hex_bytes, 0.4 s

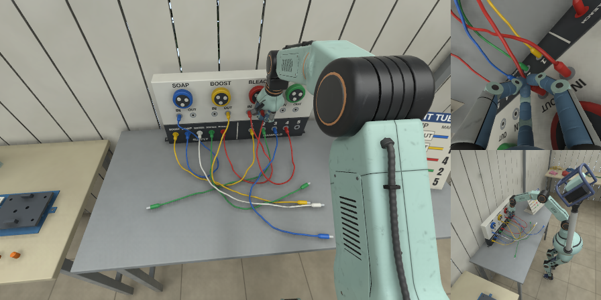R 155 512 620, -2 97 24, -27 -24 93, 0, tips 0 -7 146, 11 3 146, -5 2 147. Base. Head -6 49. Camera 676, 0 75 66, 100 0 0

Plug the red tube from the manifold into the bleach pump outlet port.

7EC85A814800800800D08800800800800800800800800800800800800800800
